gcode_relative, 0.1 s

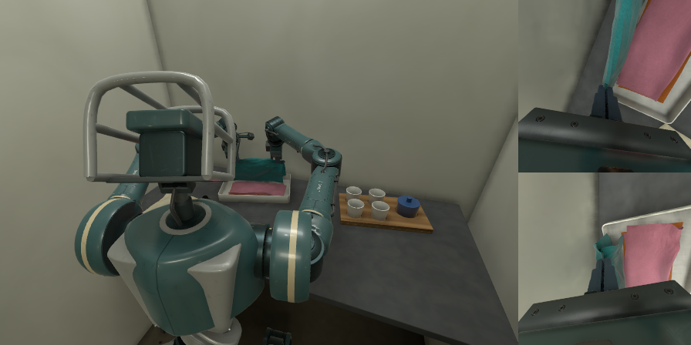R 672 -101 131, 41 2 -91, -91 -6 -42, 2. L 661 88 134, 42 2 -91, -91 -5 -42, 2. Base. Camera -323 -236 635, 85 19 -49, 19 -98 -6

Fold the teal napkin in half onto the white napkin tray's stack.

T1 G91 G1 X-4.2 Y0.1 Z-5.1 A0.0 B0.0 C0.0 S0.0
T2 G91 G1 X-3.9 Y-0.3 Z-5.7 A0.0 B0.0 C0.0 S0.0
